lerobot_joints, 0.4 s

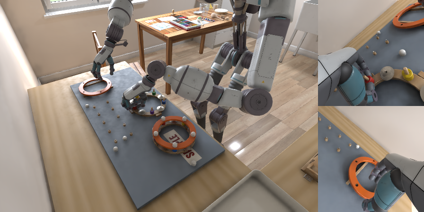R joints 106 66 -114 109 40 -38 61, 687 -337 834, 2 0 -100, 98 17 2, 59, tips 21 18 153, 29 97 155, 6 99 154. L joints 51 24 -49 107 14 -76 38, 677 -4 788, 3 0 -100, -96 26 -3, 4, tips 25 -40 133, 27 -75 135, 9 -55 79. Torso joints 487. Base. Camera 989 676 1428, -43 -63 -64, -82 57 -1
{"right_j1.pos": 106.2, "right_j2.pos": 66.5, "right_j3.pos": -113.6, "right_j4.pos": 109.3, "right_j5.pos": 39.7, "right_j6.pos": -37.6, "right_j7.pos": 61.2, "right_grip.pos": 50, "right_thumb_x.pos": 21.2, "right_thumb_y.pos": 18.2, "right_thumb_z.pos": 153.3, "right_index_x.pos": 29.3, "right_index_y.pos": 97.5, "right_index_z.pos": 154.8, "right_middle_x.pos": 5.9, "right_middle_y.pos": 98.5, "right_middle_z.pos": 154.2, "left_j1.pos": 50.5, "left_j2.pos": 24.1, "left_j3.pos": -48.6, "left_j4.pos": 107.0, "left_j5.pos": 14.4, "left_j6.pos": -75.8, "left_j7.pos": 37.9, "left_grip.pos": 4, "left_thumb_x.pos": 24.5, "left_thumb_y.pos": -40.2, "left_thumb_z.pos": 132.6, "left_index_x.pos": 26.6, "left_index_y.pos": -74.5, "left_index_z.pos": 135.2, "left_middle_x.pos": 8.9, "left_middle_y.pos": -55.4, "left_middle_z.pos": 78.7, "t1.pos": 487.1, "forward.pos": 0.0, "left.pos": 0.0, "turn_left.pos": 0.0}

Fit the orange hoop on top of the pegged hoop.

{"right_j1.pos": 104.6, "right_j2.pos": 65.8, "right_j3.pos": -113.2, "right_j4.pos": 108.7, "right_j5.pos": 37.9, "right_j6.pos": -37.3, "right_j7.pos": 62.6, "right_grip.pos": 35, "right_thumb_x.pos": 21.2, "right_thumb_y.pos": 28.5, "right_thumb_z.pos": 153.3, "right_index_x.pos": 29.8, "right_index_y.pos": 88.8, "right_index_z.pos": 154.9, "right_middle_x.pos": 5.9, "right_middle_y.pos": 87.8, "right_middle_z.pos": 154.2, "left_j1.pos": 50.5, "left_j2.pos": 24.1, "left_j3.pos": -48.6, "left_j4.pos": 107.0, "left_j5.pos": 14.4, "left_j6.pos": -75.7, "left_j7.pos": 37.9, "left_grip.pos": 0, "left_thumb_x.pos": 26.6, "left_thumb_y.pos": -53.9, "left_thumb_z.pos": 126.8, "left_index_x.pos": 29.1, "left_index_y.pos": -60.9, "left_index_z.pos": 128.3, "left_middle_x.pos": 8.9, "left_middle_y.pos": -55.4, "left_middle_z.pos": 78.6, "t1.pos": 487.1, "forward.pos": 0.0, "left.pos": 0.0, "turn_left.pos": 0.0}
